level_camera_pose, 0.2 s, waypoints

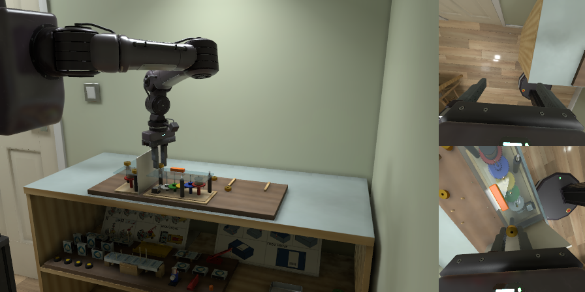R -207 389 1234, 0 100 0, -65 0 -76, 24. L -800 207 1457, 0 100 0, 95 0 -32, 110. Base. Camera 497, 0 25 97, 100 0 0
R448597558500600500435500424024 L300552614500600500595500468110 B500500500

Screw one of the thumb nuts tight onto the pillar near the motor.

R448597558500600500400500501021
